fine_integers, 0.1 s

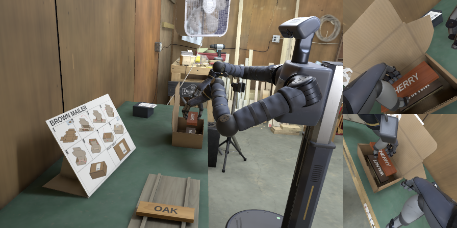R 479 -207 174, -8 -6 -99, 82 56 -10, 96, tips 15 -12 123, 21 106 124, 4 106 125, -13 107 121, -28 104 102. L 526 -12 131, 3 0 -100, -100 -5 -3, 48, tips 15 -15 125, 21 -78 125, 4 -78 125, -12 -78 122, -28 -88 110. Base. Camera 417 1315 579, 16 -94 -31, -98 -19 6
47949,-20721,17370,-14393,-27351,1405,9600,1533,-1241,12286,2122,10590,12415,421,10611,12543,-1260,10660,12135,-2799,10443,10217,52616,-1158,13053,-22615,21445,-370,4795,1452,-1479,12450,2147,-7763,12548,403,-7785,12542,-1221,-7785,12176,-2768,-8766,10972,0,0,0

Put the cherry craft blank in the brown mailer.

47948,-20773,17353,-14394,-27348,1399,9600,1534,-1264,12333,2145,10600,12462,427,10633,12540,-1254,10680,12130,-2851,10474,10215,52645,-1156,12259,-22612,21454,-375,3337,1552,-4999,11460,2007,-5764,12070,381,-6666,12227,-1226,-7283,12119,-2782,-8875,10970,2,1,1
